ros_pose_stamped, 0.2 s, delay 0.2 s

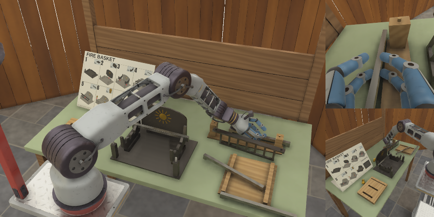R 897 -495 33, 21 -81 -55, -98 -15 -14, 20, tips 19 -28 146, 18 8 147, -18 7 145, -18 -19 145. Base. Camera -338 -549 1057, 74 32 -59, 38 -93 -4
pose: {position: {x: 0.8967, y: -0.4950, z: 0.0325}, orientation: {x: 0.646, y: -0.598, z: 0.399, w: 0.258}}
gripper: {position: 0.0195}
thumb: {thumb_x: 0.0186, thumb_y: -0.0277, thumb_z: 0.1465}
index: {index_x: 0.0184, index_y: 0.0079, index_z: 0.1467}
middle: {middle_x: -0.0184, middle_y: 0.0067, middle_z: 0.1451}
ring: {ring_x: -0.0184, ring_y: -0.0189, ring_z: 0.1453}
base: {forward: 0.0000, left: 0.0000, turn_left: 0.000}

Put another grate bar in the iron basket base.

pose: {position: {x: 0.8962, y: -0.4948, z: 0.0949}, orientation: {x: 0.647, y: -0.597, z: 0.398, w: 0.258}}
gripper: {position: 0.0196}
thumb: {thumb_x: 0.0186, thumb_y: -0.0273, thumb_z: 0.1465}
index: {index_x: 0.0184, index_y: 0.0080, index_z: 0.1461}
middle: {middle_x: -0.0184, middle_y: -0.0037, middle_z: 0.1399}
ring: {ring_x: -0.0184, ring_y: -0.0025, ring_z: 0.1389}
base: {forward: 0.0000, left: 0.0001, turn_left: 0.000}
